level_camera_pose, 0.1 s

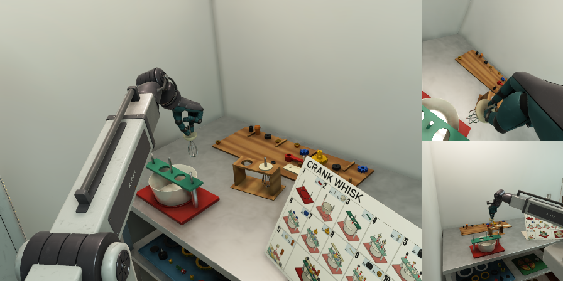R -135 578 1171, 0 100 0, 70 0 71, 0, tips 15 40 122, 16 59 122, 7 33 70, -8 29 64, -17 31 57. Base. Camera 1701, -5 47 88, 99 11 0
R466644543500600500570500571000t500500500i500500500m500500500r500500500l500500500 B500500500

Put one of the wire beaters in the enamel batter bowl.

R458643540500600500572500569000t501514494i502487496r500499499l501500501
